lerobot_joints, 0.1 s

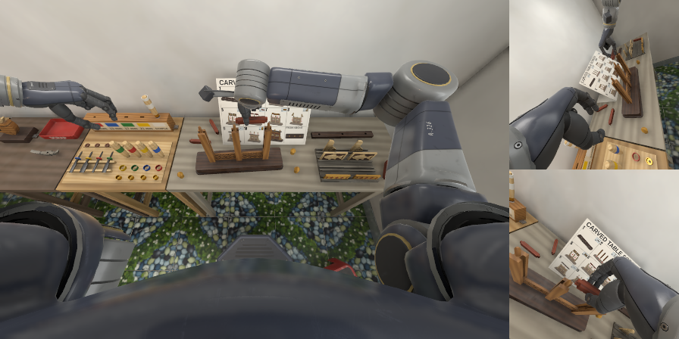R joints 12 91 -90 92 55 -82 78, 517 29 289, 0 -1 -100, 100 7 0, 13, tips 16 32 124, 24 60 126, 6 60 125, -10 43 56, -22 42 51. L joints 82 75 -59 75 112 -94 -61, 442 425 358, 12 -17 -98, -55 81 -21, 37, tips 15 -21 124, 23 -73 125, 6 -73 125, -10 -40 66, -21 -39 60. Torso joints 653. Base. Head 0 62. Camera 98 2 714, 47 0 -88, 0 -100 0
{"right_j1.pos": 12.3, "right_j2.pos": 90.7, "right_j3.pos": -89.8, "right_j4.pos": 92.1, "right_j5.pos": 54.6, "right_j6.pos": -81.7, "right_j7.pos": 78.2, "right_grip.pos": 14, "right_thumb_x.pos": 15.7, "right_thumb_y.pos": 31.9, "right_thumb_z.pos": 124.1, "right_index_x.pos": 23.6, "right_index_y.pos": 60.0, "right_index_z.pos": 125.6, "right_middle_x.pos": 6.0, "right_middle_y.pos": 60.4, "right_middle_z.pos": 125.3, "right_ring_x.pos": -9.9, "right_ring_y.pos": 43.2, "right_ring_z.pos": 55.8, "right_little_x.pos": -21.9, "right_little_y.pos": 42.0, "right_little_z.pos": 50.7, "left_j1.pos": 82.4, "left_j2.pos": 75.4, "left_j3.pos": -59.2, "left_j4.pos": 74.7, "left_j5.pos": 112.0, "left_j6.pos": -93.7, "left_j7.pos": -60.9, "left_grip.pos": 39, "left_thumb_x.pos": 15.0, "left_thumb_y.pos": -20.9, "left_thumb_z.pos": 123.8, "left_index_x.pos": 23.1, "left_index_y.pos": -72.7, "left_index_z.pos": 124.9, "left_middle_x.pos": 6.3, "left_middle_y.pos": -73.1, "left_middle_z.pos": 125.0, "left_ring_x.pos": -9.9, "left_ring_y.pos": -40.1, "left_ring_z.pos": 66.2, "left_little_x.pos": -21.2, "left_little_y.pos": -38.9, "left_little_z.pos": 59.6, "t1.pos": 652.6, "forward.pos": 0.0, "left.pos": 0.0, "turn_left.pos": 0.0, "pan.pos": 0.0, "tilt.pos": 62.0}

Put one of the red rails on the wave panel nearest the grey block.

{"right_j1.pos": 12.8, "right_j2.pos": 90.1, "right_j3.pos": -90.2, "right_j4.pos": 92.8, "right_j5.pos": 53.3, "right_j6.pos": -80.9, "right_j7.pos": 79.1, "right_grip.pos": 0, "right_thumb_x.pos": 17.4, "right_thumb_y.pos": 46.1, "right_thumb_z.pos": 120.0, "right_index_x.pos": 22.8, "right_index_y.pos": 52.3, "right_index_z.pos": 123.5, "right_middle_x.pos": 6.1, "right_middle_y.pos": 54.2, "right_middle_z.pos": 122.6, "right_ring_x.pos": -10.2, "right_ring_y.pos": 42.6, "right_ring_z.pos": 56.0, "right_little_x.pos": -21.3, "right_little_y.pos": 41.6, "right_little_z.pos": 51.0, "left_j1.pos": 82.4, "left_j2.pos": 75.4, "left_j3.pos": -59.2, "left_j4.pos": 74.7, "left_j5.pos": 112.0, "left_j6.pos": -93.8, "left_j7.pos": -61.0, "left_grip.pos": 39, "left_thumb_x.pos": 15.3, "left_thumb_y.pos": -21.4, "left_thumb_z.pos": 123.8, "left_index_x.pos": 23.1, "left_index_y.pos": -72.7, "left_index_z.pos": 124.9, "left_middle_x.pos": 6.3, "left_middle_y.pos": -72.8, "left_middle_z.pos": 124.9, "left_ring_x.pos": -9.9, "left_ring_y.pos": -40.2, "left_ring_z.pos": 65.6, "left_little_x.pos": -21.0, "left_little_y.pos": -38.8, "left_little_z.pos": 59.7, "t1.pos": 652.5, "forward.pos": -0.1, "left.pos": -0.1, "turn_left.pos": 0.0, "pan.pos": -0.1, "tilt.pos": 62.0}
